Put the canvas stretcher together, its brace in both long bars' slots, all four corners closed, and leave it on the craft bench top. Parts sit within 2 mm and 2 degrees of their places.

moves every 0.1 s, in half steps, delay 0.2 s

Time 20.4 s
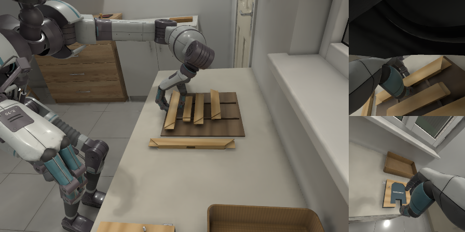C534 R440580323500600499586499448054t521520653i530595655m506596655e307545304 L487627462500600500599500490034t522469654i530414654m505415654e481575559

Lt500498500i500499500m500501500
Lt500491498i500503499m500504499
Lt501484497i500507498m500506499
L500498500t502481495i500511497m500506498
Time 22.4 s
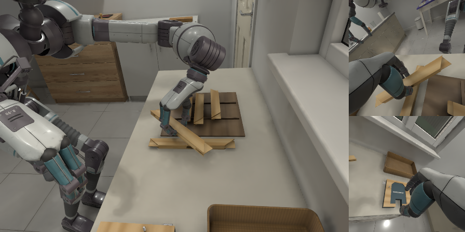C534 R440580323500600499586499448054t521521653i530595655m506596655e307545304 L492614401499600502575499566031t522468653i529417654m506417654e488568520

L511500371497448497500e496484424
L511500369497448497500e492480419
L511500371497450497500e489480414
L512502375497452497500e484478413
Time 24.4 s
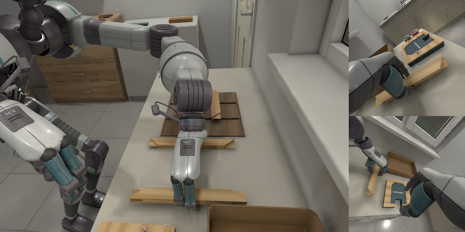C534 R440580323500600499586499448054t521521653i530595655m506596655e307545304 L495625347501600499512501599031t522468653i529417654m506417654e483567485

L500520500t500483496
L500512500
L500506500
hold
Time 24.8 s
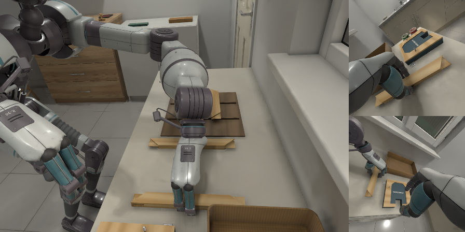C534 R440580323500600499586499448054t521521653i530595655m506596655e307545304 L495630346501600498513502599031t521468653i529417654m506417654e482570485

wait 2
L500502500t500491498i500506499m500503499
L500500500t499500500i500501500m500501500
Lt500501500i500499500m500499500
L500496500
L500488500t500500499i500499500m500499500
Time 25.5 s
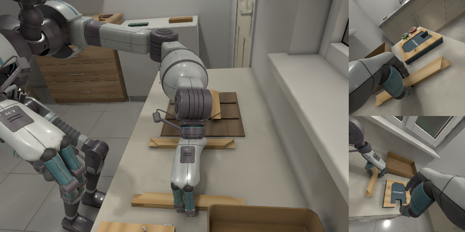C534 R440580323500600499586499448054t521521653i530595655m506596655e307545304 L495630346501600498512502599034t521470653i529416655m505416655e482570485

L501474504t500501500i500499500m500499500
L501454516500506500500t500504500i500495500m500495500e508472514
L502438535500512500500i500495500m500494500
L507436565500524500500m500496500
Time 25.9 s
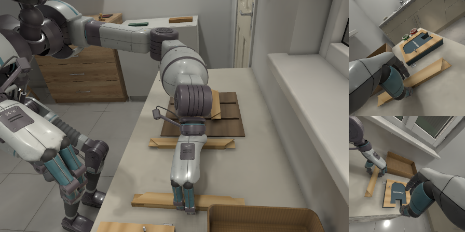C534 R440581323500600499586499448054t521521653i530595655m506596655e307545304 L495625348501600498514502599037t521472653i529414655m505414655e483567486

L512450595502534501500
L516472616502542501500e516506581
L519488626501546502500e513512584
L524500628501548502500e508518581
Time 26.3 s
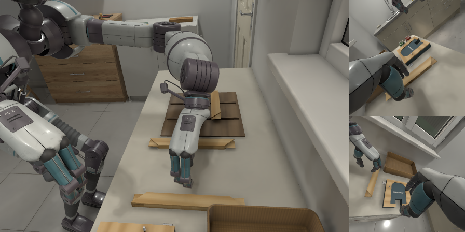C534 R440580323500600499586499449054t521521653i530595655m506596655e307545304 L497614365501600498535501594044t521474653i529410655m505410655e487565500

L526502628502548501500e505518572
L528502627502548501500e503514564
L530502627502548501500e501508560
L534500628502548501500e500502554
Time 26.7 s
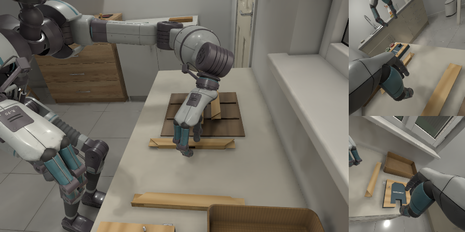C534 R440580323500600499586499449054t521521653i530595655m506596655e307545304 L503614391501600497563501577044t521474653i529410655m505410655e488569516

L536502627504548501500e500498548
L540502626504548501500e499494544
L542502625504548501500e499494538
L546500626504548501500e498490536
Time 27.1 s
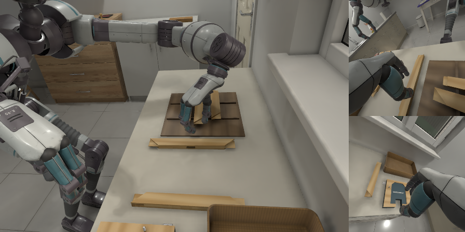C534 R440580323500600499586499448054t521521653i530595655m506596655e307545304 L510615416501600497585501552044t521474653i529410655m505410655e488569528

L546500626504548501500e498488534
L551502627504546501500e499486532
L554502624504546501500e499470532
L554510615504544501500e502446527
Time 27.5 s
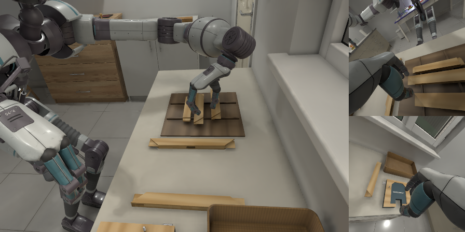C534 R440580323500600499586499448054t521521653i530595655m506596655e307545304 L520615442500600498598500521044t521474653i529410655m505410655e487567536

L548516603504540501500e502432520
L536516577504530499500e500440515
L524512551502518499500e502458506
L513508523502510499500e500476500
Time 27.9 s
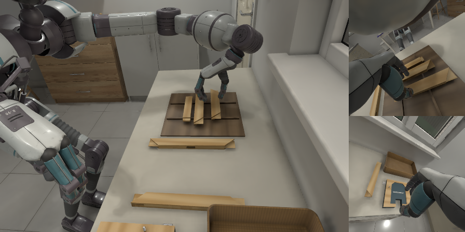C534 R440580323500600499586499448054t521521653i530595655m506596655e307545304 L530617462500600499600500495044t521474653i529410655m505410655e487556542

hold
hold
L500498500
hold
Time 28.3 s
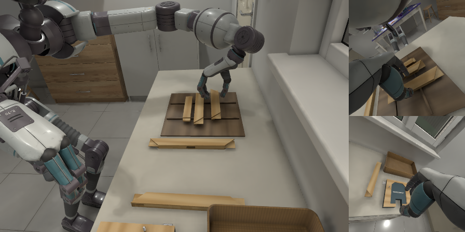C534 R440580323500600499586499448054t521521653i530595655m506596655e307545304 L531618465500600500600500490044t521474653i529410655m505410655e487553542

hold
L502508499
L504516499
L504522499
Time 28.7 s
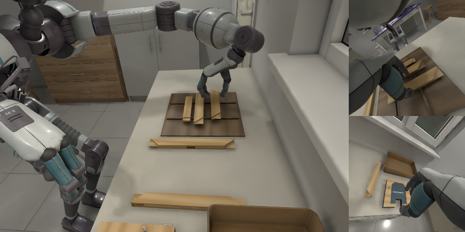C534 R440580323500600499586499448054t521521653i530595655m506596655e307545304 L531618465500600500600500490044t521474653i529410655m505410655e487553542

L502526499
L500526500
L500526500
L500520500
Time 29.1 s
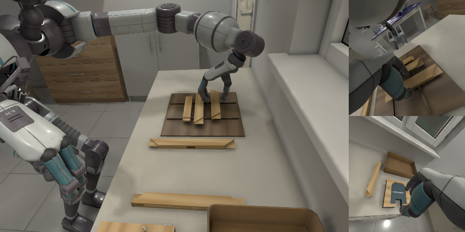C534 R440580323500600499586499448054t521521653i530595655m506596655e307545304 L532623465500600500600500490044t521474653i529410655m505410655e487556541

L500514500
L500506500
hold
hold
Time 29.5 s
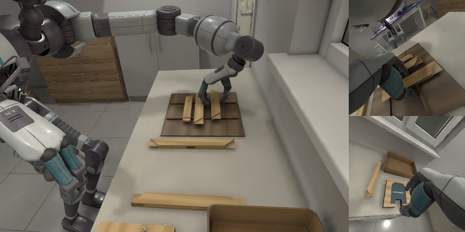C534 R440580323500600499586499448054t521521653i530595655m506596655e307545304 L532626465500600500600500490044t521474653i529410655m505410655e487558540

Lt501497500i500502500m500502500
Lt501494500i500505500m500505500
hold
Lt500496500i500505500m500505500
Lt500501500i500505500m500505500
Lt500498500i500502500m500501500
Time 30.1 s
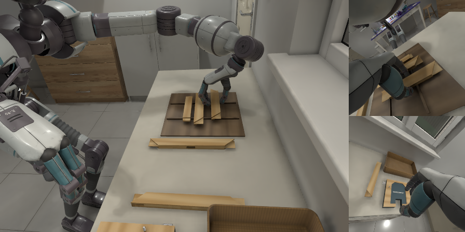C534 R440580323500600499586499448054t521521653i530595655m506596655e307545304 L532626465500600500600500490035t522469653i529415655m505414655e487558540

Lt501490498i500505499m500502499
Lt501483496i500508497m500503498
L500500500t501482496i500510497m501504498
L500488500t501482496i500511497m501506498
L499472498500498500500e502480499
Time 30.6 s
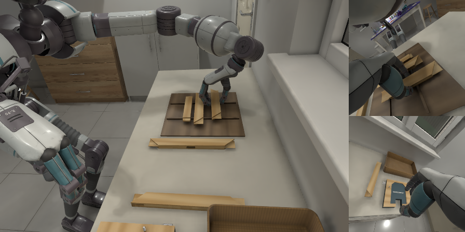C534 R440580323500600499586499448054t521521653i530595655m506596655e307545304 L532626465500600500600500490031t522468653i529417654m505416654e487558540

L501452489499490498500
L504440478499480498500
L505450461500462500500
L508470443500446500500e503492489
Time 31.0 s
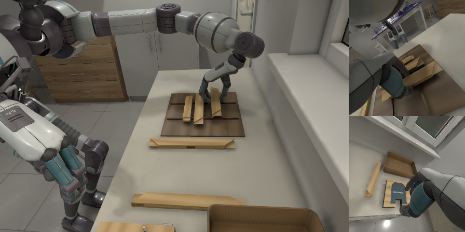C534 R440580323500600499586499448054t521521653i530595655m506596655e307545304 L532620464501600500600499495031t522468653i530417654m506416654e487554541

L508490431500434500500e499498496
L511496426498428501500e500502500
L508500424498426501500e500506506
L508500424498426499500e500504513
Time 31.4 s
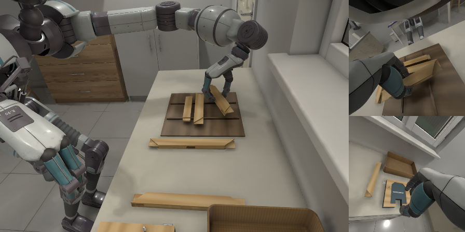C534 R440580323500600499586499448054t521521653i530595655m506596655e307545304 L533614452501600501594499533031t522468653i530417654m506416654e488553539

L508500422498426499500e497500518
L510500422498426499500e495494518
L510500424498426499500e496488516
L510500424497426497500e498482513
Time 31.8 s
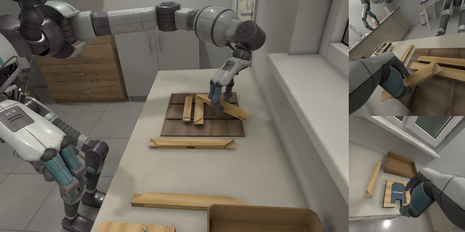C534 R440580323500600499586499448054t521521653i530595655m506596655e307545304 L535614436500600501565499576031t522468653i530417654m506416654e488553540

L508500424495426497500e498474509
L508500422497426497500e499460496
L508498422497426497500e499446484
L508498422497426497500e499422463
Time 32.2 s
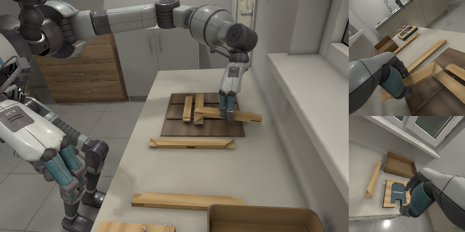C534 R440580323500600499586499448054t521521653i530595655m506596655e307545304 L537614421500600501519499598031t522468653i530417654m506416654e487547540

L508500429497432497500e495406449
L508498435497438497500e491404436
L506500438498440499500e488408418
L506500438499440498500t502483496e482412405
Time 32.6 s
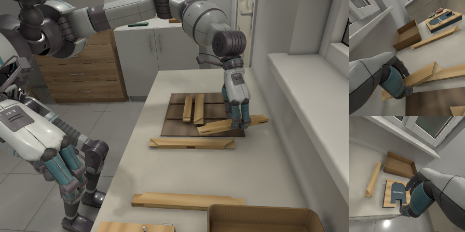C534 R440580323500600499586499448054t521521653i530595655m506596655e307545304 L538614406500600501470499595031t522468653i530417654m506416654e487530530

L508496437501440496500e479424396
L506500438501440496500e484462407
L508500435499438496500e494502416
L510500430499434498500e501540414
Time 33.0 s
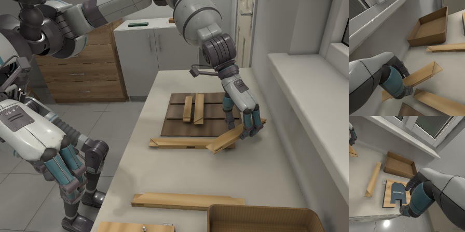C534 R440580323500600499586499448054t521521653i530595655m506596655e307545304 L540614393500600500433500574031t522468653i530417654m506416654e483517511

L511500426501428498500e498554402
L508506429501432498500
L506510438501442496500
L504526457501460498500
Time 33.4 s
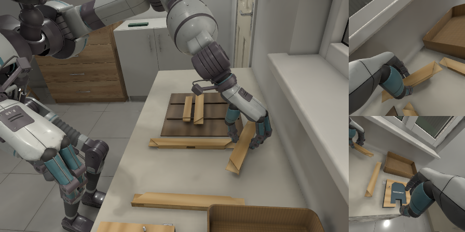C534 R440580323500600499586499448054t521521653i530595655m506596655e308545304 L541614379499600499406499535031t522468653i530417654m506416654e483526492

L501540477501478498500
L502542491
L501532498501498498500
L500516500
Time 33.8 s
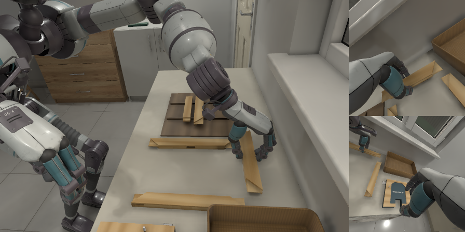C534 R440580323500600499586499448054t521521653i530595655m506596655e307545304 L542620371500600500401500511031t522468653i530417654m506416654e480532480

Le502510501
L500502500
hold
hold
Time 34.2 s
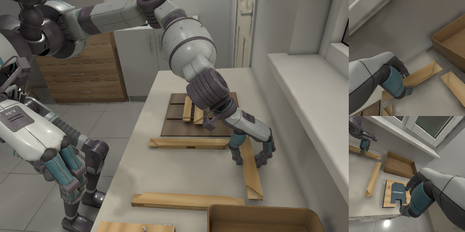C534 R440580323500600499586499448054t521521653i530595655m506596655e307545304 L542623371501600500401501511031t522468653i530417654m506416654e481534480

L500498500
hold
L500496500
hold
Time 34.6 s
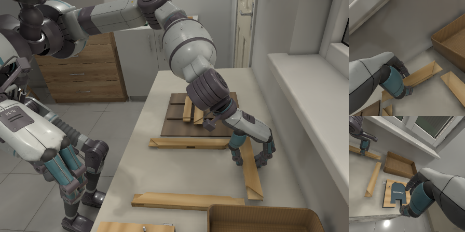C534 R440580323500600499586499448054t521521653i530595655m506596655e307545304 L542623371501600500401501511031t522468653i530417654m506416654e481534480

hold
hold
L498504501
L496508501
L496516499498500501500
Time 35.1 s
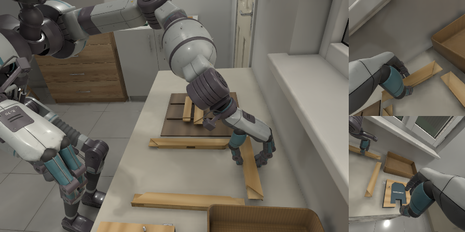C534 R440580323500600499586499448054t521521653i530595655m506596655e307545304 L542623371501600500401501511031t522468653i530417654m506416654e481534480

L498522499
L498528501
L498528501
L500522500
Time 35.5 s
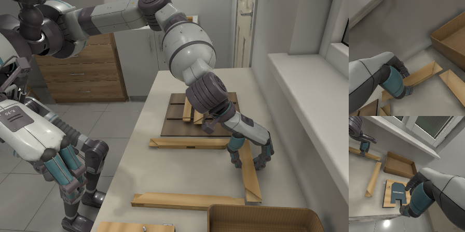C534 R440580323500600499586499448054t521521653i530595655m506596655e307545304 L542627371500600499401501511031t522468653i530417654m506416654e481536480

L500512500
L500504500
hold
hold
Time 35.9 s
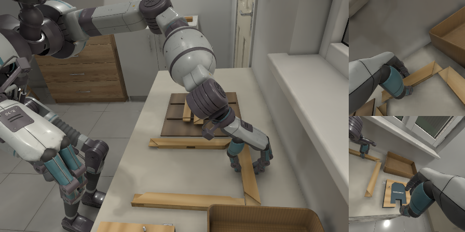C534 R440580323500600499586499448054t521521653i530595655m506596655e307545304 L541630371501600499401501511031t522468653i530417654m506416654e481538480

Lt502487497i500509498m500504499
L500500500t501496499i500503499m500501499
Lt500501500i500499500m500499500
L500496500
L500486500i500499500m500499500
L499470504t500501500i500499500m500499500e499476504
L494448521t500503500i500497500m500497500e503458524
L486432542t500505500i500495500m500496500e507444552
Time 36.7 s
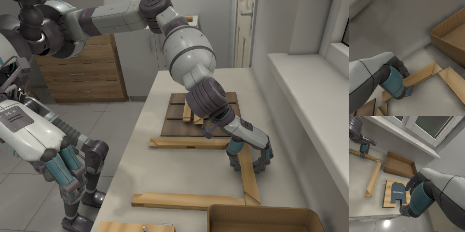C534 R440581323500600499586499448054t521521653i530595655m506596655e307545304 L541627371501600499401501511035t522470653i530415654m506414654e481536481

L477436576501500502500e511436584
L467450604m500498500e512436609
L459478625t499501500e520474634
L458490632e517494647
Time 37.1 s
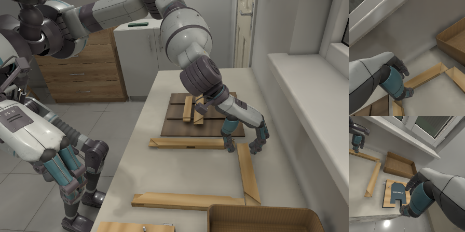C534 R440581323500600499586499449054t521521653i530595655m506596655e307545304 L537616385501600499401501511044t522474653i530410655m506410654e483524496

L458504636e509498641
L457502634e497484635
L455502635e488480627
L455502635e481482625
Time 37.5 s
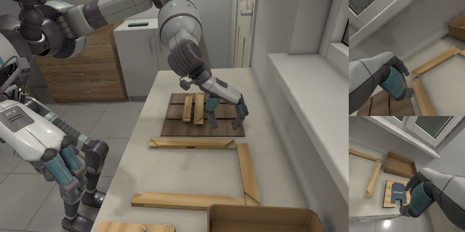C534 R440580323500600499586499449054t521521653i530595655m506596655e307545304 L529614412501600499401501511044t521475653i530410655m506410654e485522525

L455502635e476490626
L455504635e469496626
L458512630e466504621
L462518616e466526617
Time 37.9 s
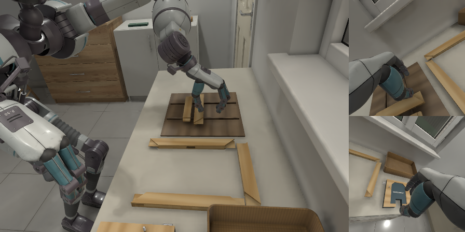C534 R440580323500600499586499449054t521521653i530595655m506596655e307544304 L520614439501600499401501511044t521475653i530410655m506410654e480519551

L472518586e475546591
L483518555e484538557
L493510525502500501500e492514523
Le498504507
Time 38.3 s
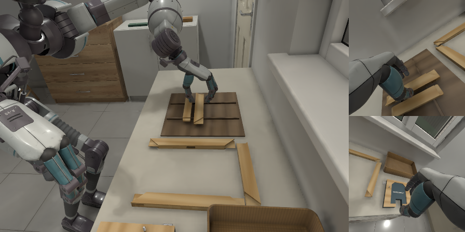C534 R440580323500600499586499448054t521521653i530595655m506596655e307544304 L514617457501600499401501511044t521475653i530410655m506410654e475526571

hold
hold
hold
hold
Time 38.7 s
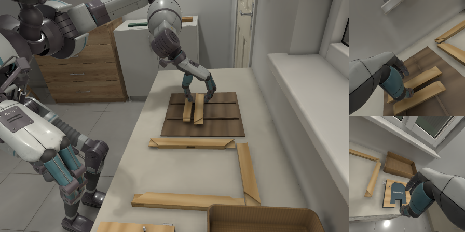C534 R440580323500600499586499448054t521521653i530595655m506596655e307545304 L514618458500600500401500511044t521475653i530410655m506410654e475526571

L500502500
L500504500
hold
hold
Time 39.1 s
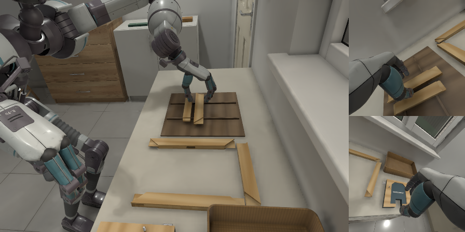C534 R440580323500600499586499448054t521521653i530595655m506596655e307545304 L514618458500600500401500511044t521475653i530410655m506410654e475526571

hold
L507502502
L513506502499498498500
L513512502
L506518500
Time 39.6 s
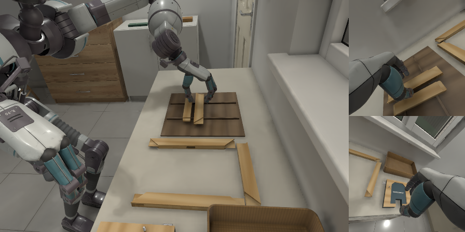C534 R440580323500600499586499448054t521521653i530595655m506596655e307545304 L515619459501600500401501511044t521475653i530410655m506410654e475527571

L502518501
L502518499
L502514499
L500512500
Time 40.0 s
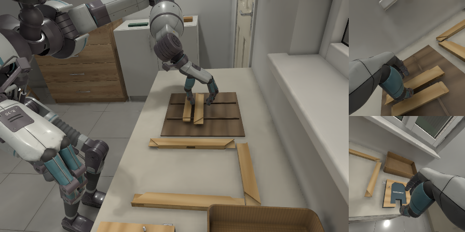C534 R440580323500600499586499448054t521521653i530595655m506596655e307545304 L516622459501600500401501510044t521475653i530410655m506410654e476529571

L506506500e501500498
L513502500e501494496
L516500499
L516502497
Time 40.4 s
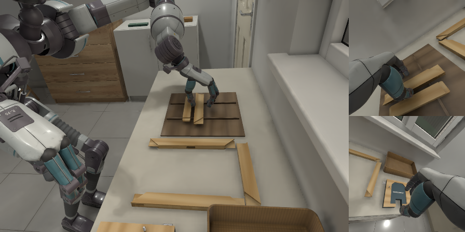C534 R440580323500600499586499448054t521521653i530595655m506596655e307544304 L517624459501600500401501510044t521475653i530410655m506410654e476529570

L512500498
L506496498t500499500
L496488501
L490482501
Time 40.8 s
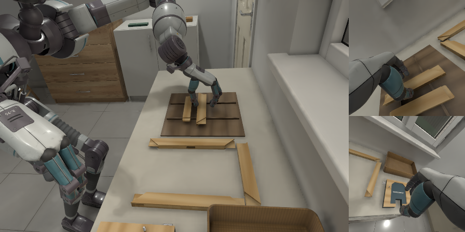C534 R440580323500600499586499448054t521521653i530595655m506596655e307544304 L520624458501600500401501510045t521475653i530410655m506410654e476529570

L492486500
hold
L500500500
hold
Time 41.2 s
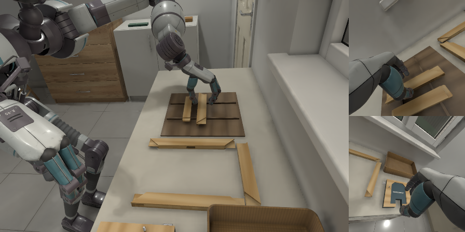C534 R440580323500600499586499448054t521521653i530595655m506596655e307544304 L518621458501600500401501510044t521474653i530410655m506410654e476529571

hold
L498502501500502500500
L496506499500504500500
L496512499
L496516499
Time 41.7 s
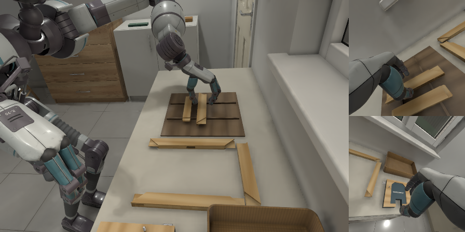C534 R440580323500600499586499448054t521521653i530595655m506596655e307544304 L518621458501600500401501511044t521474653i530410655m506410654e476529571

L498518501
L498518501e503504495
L500514500
L500510500
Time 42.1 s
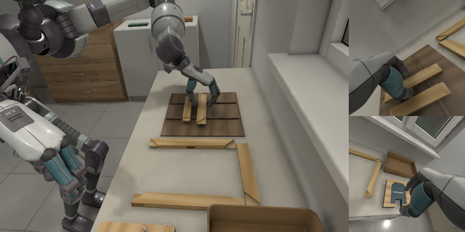C534 R440580323500600499586499448054t521521653i530595655m506596655e307545304 L517625458501600500401501512044t521474653i530410655m506410654e476530570

hold
hold
hold
L500502500t500498500i500501500m500501500
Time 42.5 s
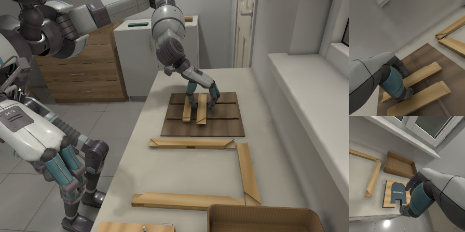C534 R440580323500600499586499448054t521521653i530595655m506596655e307545304 L517626458501600500401501512044t521474653i530410655m506410654e476531570

Lt500495500i500505500m500505500
hold
Lt500496500i500505500m500505500
Lt500496500i500505500m500505500
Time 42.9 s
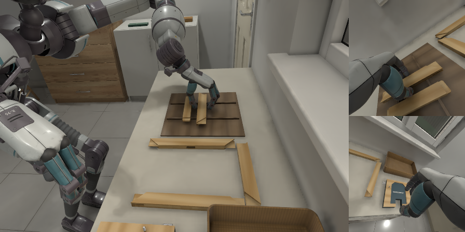C534 R440580323500600499586499448054t521521653i530595655m506596655e307545304 L517627458501600500401501512036t521470653i530414655m506414654e476531570

Lt500501500i500505500m499500500
Lt500495499i500503499m500501499
Lt501487497i500506498m500503499
L500498500t502481495i500509497m500505498
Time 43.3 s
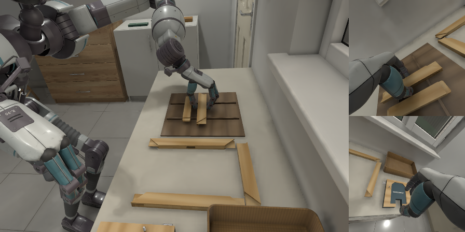C534 R440580323500600499586499448054t521521653i530595655m506596655e307545304 L517627458501600500401501512034t521470653i530417655m506416654e476531570

L500486500
L499472496i500511497m500506498
L489452485t501484496e498474492
L476440468e501462477
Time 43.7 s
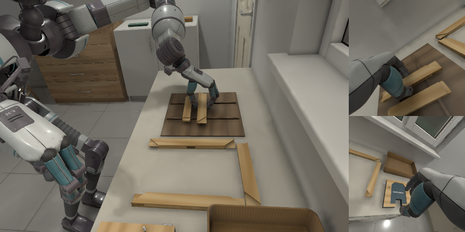C534 R440580323500600499586499448054t521521653i530595655m506596655e307545304 L517624458501600500401501512031t522467653i530416654m505416654e476530571

L455448441e512462450
L435472417502500499500e526476425
L424488400e533484400
L418498393e532486386
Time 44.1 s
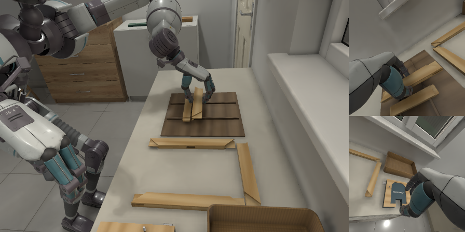C534 R440580323500600499586499448054t521521653i530595655m506596655e307545304 L509615448502600500401502512031t522467653i530417654m505416654e478524562

L415500392e528492372
L415500390e523494368
L415500390e516496368
L415500392e508496366
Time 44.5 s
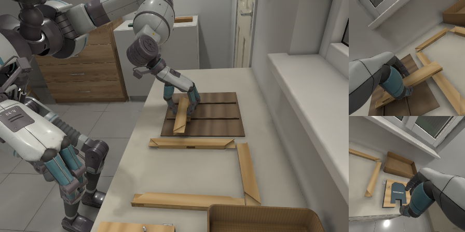C534 R440580323500600499586499448054t521521653i530595655m506596655e307545304 L492614426502600500401502512031t522467653i530417654m505416654e484521537

L417498391e501502364
L415500392e495506366
L415500390e486504362
L416504396e478508367
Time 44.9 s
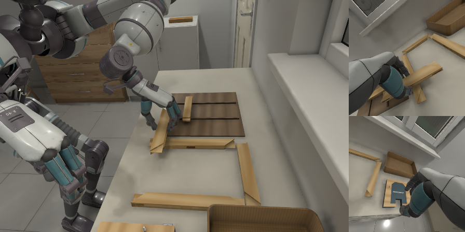C534 R440580323500600499586499448054t521521653i530595655m506596655e307545304 L474614404502600500401502512031t522467653i530417654m505416654e485521509

L428506407e475510384
L442516426
L463532453
L482540476
